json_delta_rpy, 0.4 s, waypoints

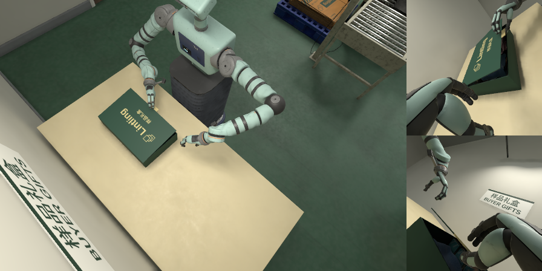R 427 23 136, 47 59 -66, 50 44 75, 20, tips 12 23 105, 18 55 105, 3 56 105. L 453 338 167, 6 -6 -100, -66 75 -8, 49, tips 13 -8 105, 18 -70 105, 3 -70 105. Base. Camera 782 624 1257, -34 -23 -91, -68 73 7

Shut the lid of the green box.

{"right": {"position": {"x": -1.8, "y": -0.1, "z": -16.9}, "rotation": {"roll": -0.1, "pitch": -1.5, "yaw": 0.4}, "grip": 0.24, "thumb": {"thumb_x": -0.4, "thumb_y": 0.2, "thumb_z": -0.1}, "index": {"index_x": 0.0, "index_y": -0.8, "index_z": -0.6}, "middle": {"middle_x": 0.0, "middle_y": 0.4, "middle_z": -0.5}}, "left": {"position": {"x": 0.0, "y": 0.2, "z": 0.0}, "thumb": {"thumb_x": 0.2, "thumb_y": -0.2, "thumb_z": 0.0}, "index": {"index_x": 0.0, "index_y": -0.2, "index_z": 0.0}, "middle": {"middle_x": 0.0, "middle_y": 0.4, "middle_z": 0.0}}, "base": {"forward": 0.0, "left": -0.1, "turn_left": 0.0}}
